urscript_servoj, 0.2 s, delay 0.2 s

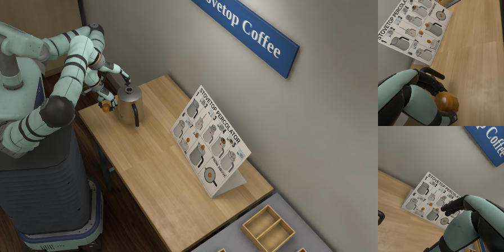R joints 140 51 -86 110 -111 100 -123, 405 -11 436, 0 0 -100, 100 0 0, 81, tips 13 -10 103, 18 89 104, 3 90 105. L joints 75 59 -66 144 93 -109 123, 343 109 169, -16 3 -99, -96 22 17, 30, tips 13 -18 104, 20 -61 105, 5 -60 105. Torso joints 251. Base. Camera 491 -1012 1390, 14 62 -77, 99 -13 7
servoj([2.4428, 0.8930, -1.5000, 1.9147, -1.9455, 1.7438, -2.1404]) # right
rq_move(0) # right
set_thumb([0.013, -0.010, 0.103]) # right
set_index([0.018, 0.089, 0.104]) # right
set_middle([0.003, 0.090, 0.105]) # right
servoj([1.3106, 1.0258, -1.1507, 2.5177, 1.6190, -1.9098, 2.1456]) # left
rq_move(159) # left
set_thumb([0.013, -0.018, 0.104]) # left
set_index([0.020, -0.061, 0.105]) # left
set_middle([0.005, -0.060, 0.105]) # left
set_torso([0.251])
set_base([0.000, 0.000, 0.0000])

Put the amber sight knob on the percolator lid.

servoj([1.7231, 1.0865, -1.3452, 2.3542, 2.0679, -2.0849, 2.8520]) # left
rq_move(205) # left
set_thumb([0.014, -0.031, 0.102]) # left
set_index([0.019, -0.055, 0.104]) # left
set_middle([0.005, -0.054, 0.103]) # left
set_base([0.000, 0.000, 0.0001])
